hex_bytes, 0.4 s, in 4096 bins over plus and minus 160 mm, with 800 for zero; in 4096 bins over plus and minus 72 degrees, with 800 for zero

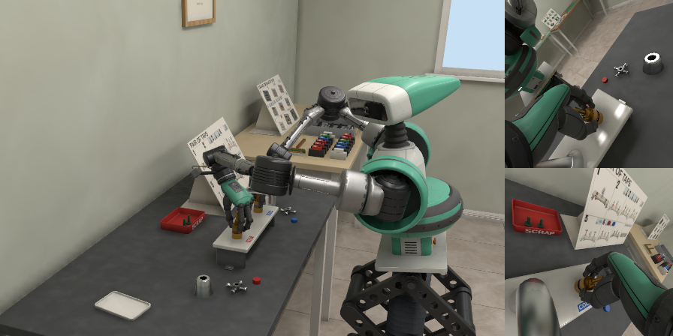R 34 702 1685, 0 100 0, -44 0 90, 26, tips 15 26 124, 24 66 126, 7 68 125, -10 43 56, -22 42 51. L -34 702 1487, 1 100 0, -73 1 69, 25, tips 15 -28 124, 25 -67 125, 5 -69 126, -10 -43 56, -22 -42 51. Base. Camera 812, 1 33 94, 100 -2 0

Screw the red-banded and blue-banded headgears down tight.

7EE7FF80A8047FA34F9FA8087B98018078498018048288018037E28367FA7F38267F87FA8087FE803348A1D8008438017F67BA80180D7CD7F680282A8367FB80D826800800800
